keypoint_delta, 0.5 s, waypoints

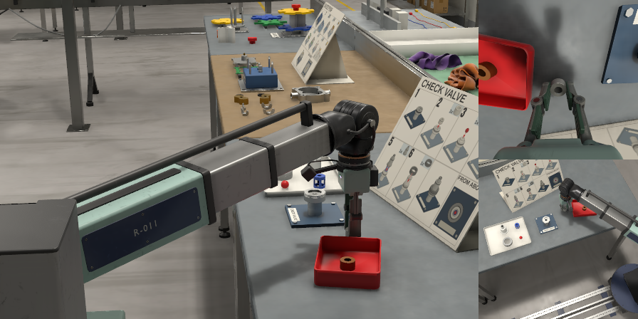R 218 638 1516, 0 100 0, -6 0 100, 27. Base. Camera 673, -1 31 95, 100 2 0

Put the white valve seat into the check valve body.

R464440572498502530499496510 B500500500
